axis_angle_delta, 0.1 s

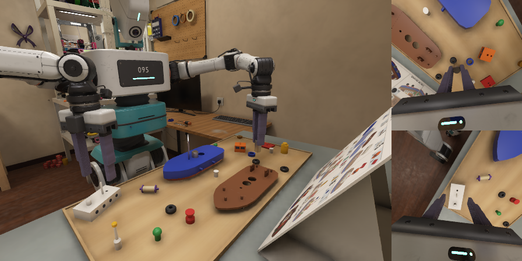R 343 -293 919, 0 0 -100, 92 40 0, 70. L 550 200 913, 1 0 -100, -80 60 -1, 23. Base. Camera 837 -449 1161, -65 70 -29, 74 67 -3

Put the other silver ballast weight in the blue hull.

right position: 0.0 0.0 0.0
left position: -4.3 -4.2 0.9; rotation: -0.04 0.11 0.99 4.5; gripper: 0.0
base: 0.0 0.0 0.0
